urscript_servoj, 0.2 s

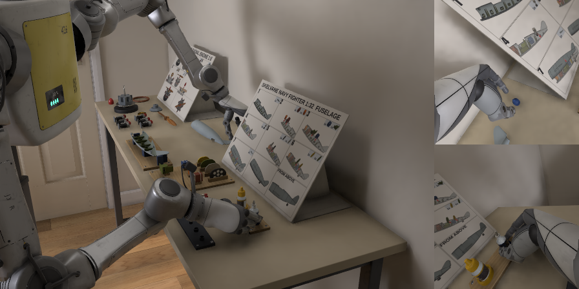R joints 12 16 -61 99 -44 -55 144, 546 48 29, 52 70 -50, 80 -60 0, 8, tips 16 33 134, 17 67 135, 7 48 68, -11 46 60. L joints 60 96 -115 100 -42 -7 144, 487 534 55, 0 -1 -100, -100 4 0, 21, tips 14 -24 134, 17 -77 135, 7 -47 80, -11 -43 71. Torso joints 788. Base. Camera 561 -901 597, -10 92 -37, 100 10 -2
servoj([0.2008, 0.2824, -1.0620, 1.7264, -0.7603, -0.9648, 2.5109]) # right
rq_move(234) # right
set_thumb([0.016, 0.033, 0.134]) # right
set_index([0.017, 0.067, 0.135]) # right
set_middle([0.007, 0.048, 0.068]) # right
set_ring([-0.011, 0.046, 0.060]) # right
servoj([1.0489, 1.6783, -2.0147, 1.7462, -0.7302, -0.1243, 2.5187]) # left
rq_move(202) # left
set_thumb([0.014, -0.024, 0.134]) # left
set_index([0.017, -0.077, 0.135]) # left
set_middle([0.007, -0.047, 0.080]) # left
set_ring([-0.011, -0.043, 0.071]) # left
set_torso([0.788])
set_base([0.000, 0.000, 0.0000])

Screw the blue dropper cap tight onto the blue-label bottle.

servoj([0.2005, 0.2817, -1.0626, 1.7206, -0.7617, -0.9643, 2.5123]) # right
rq_move(255) # right
set_thumb([0.015, 0.054, 0.127]) # right
set_index([0.021, 0.047, 0.127]) # right
set_ring([-0.011, 0.045, 0.061]) # right
servoj([1.0504, 1.6782, -2.0160, 1.7463, -0.7296, -0.1239, 2.5184]) # left
rq_move(203) # left
set_thumb([0.015, -0.024, 0.134]) # left
set_index([0.016, -0.076, 0.135]) # left
set_middle([0.007, -0.048, 0.080]) # left
set_base([0.000, 0.000, 0.0003])
